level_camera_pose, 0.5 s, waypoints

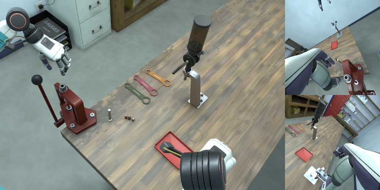R 196 648 248, 0 100 0, 68 0 73, 93, tips 15 -10 122, 21 103 119, 4 105 123, -13 105 119, -28 101 98. L -283 776 659, 0 100 0, -95 0 33, 44, tips 15 -18 122, 21 -78 123, 4 -77 123, -12 -78 120, -27 -78 107. Camera 1085, 5 81 58, 100 -6 0
R549662312500600500568500573093t500500500i500500500m500500500r500500500l500500500 L429694415500600500405500533044t500500500i500500500m500500500r500500500l500500500

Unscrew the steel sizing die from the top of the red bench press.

L429710415500600499428500570045t500501500l500499500
